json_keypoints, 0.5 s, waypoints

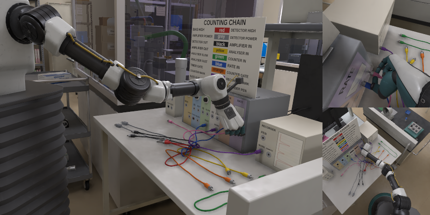R 436 -730 888, 61 6 -79, -48 -77 -43, 2, tips 19 34 107, 18 58 109, 7 45 62, -10 43 56, -22 42 50. Base. Camera -619 -896 1266, 87 41 -27, 43 -90 3
{"arm": {"points": [362.8, -736.9, 982.7, 441.2, -721.4, 892.4, 430.6, -738.4, 883.0], "thumb": [18.7, 34.1, 106.6], "index": [18.3, 57.7, 108.5], "middle": [6.7, 44.9, 62.4], "ring": [-9.9, 43.4, 55.6], "little": [-22.0, 41.8, 50.4]}, "base": [0.0, 0.0, 0.000]}

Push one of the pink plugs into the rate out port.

{"arm": {"points": [366.2, -741.7, 987.9, 444.7, -727.8, 897.6, 435.1, -743.1, 889.1], "thumb": [18.3, 42.3, 102.3], "index": [20.4, 48.7, 102.4], "middle": [6.7, 44.7, 62.9], "ring": [-10.2, 42.8, 55.3], "little": [-21.6, 41.8, 50.3]}}
